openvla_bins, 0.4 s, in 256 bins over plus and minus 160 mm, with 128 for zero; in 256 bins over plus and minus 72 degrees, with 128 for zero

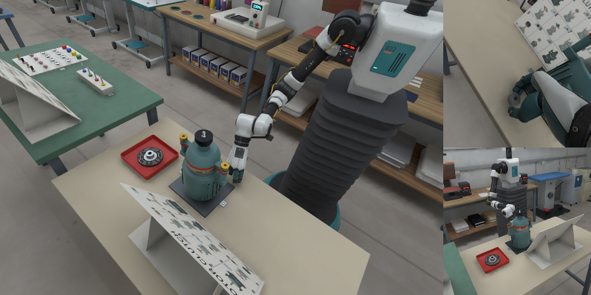R 70 117 950, -8 70 71, -23 68 -69, 36, tips 15 21 124, 24 72 126, 6 72 126, -10 40 66, -22 39 60. Base. Camera 770, 8 -70 -71

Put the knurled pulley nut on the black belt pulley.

128 128 128 128 128 128 30 128 129 128 128 126 128 128 126 128 128 128 129 128 128 128 128 128 128
